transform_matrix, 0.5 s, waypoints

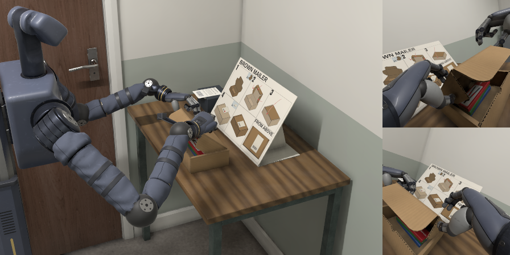R 593 -69 177, 35 50 -80, 77 33 54, 36, tips 15 22 125, 23 72 125, 6 72 125, -10 40 66, -21 39 59. L 626 131 117, 22 -65 -73, -69 42 -58, 36, tips 15 -22 125, 24 -72 125, 6 -73 125, -10 -40 66, -21 -40 59. Base. Camera -78 -1608 1140, 33 81 -49, 93 -38 0
right matrix: -0.529 0.775 0.346 0.593 0.804 0.328 0.497 -0.069 0.272 0.541 -0.796 0.177; gripper: 0.036; thumb: 0.015 0.022 0.125; index: 0.023 0.072 0.125; middle: 0.006 0.072 0.125; ring: -0.010 0.040 0.066; little: -0.021 0.039 0.059
left matrix: -0.686 -0.694 0.218 0.626 -0.634 0.424 -0.646 0.131 0.356 -0.582 -0.731 0.117; gripper: 0.036; thumb: 0.015 -0.022 0.125; index: 0.024 -0.072 0.125; middle: 0.006 -0.073 0.125; ring: -0.010 -0.040 0.066; little: -0.021 -0.040 0.059
base: 0.000 0.000 0.000

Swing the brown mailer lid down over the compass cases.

right matrix: -0.242 0.850 0.467 0.572 0.962 0.147 0.231 -0.023 0.128 0.505 -0.853 0.200; gripper: 0.035; middle: 0.006 0.072 0.126
left matrix: -0.686 -0.695 0.218 0.626 -0.635 0.424 -0.646 0.131 0.356 -0.581 -0.732 0.117; gripper: 0.033; thumb: 0.016 -0.022 0.124; index: 0.024 -0.070 0.125; ring: -0.010 -0.040 0.065; little: -0.022 -0.040 0.059
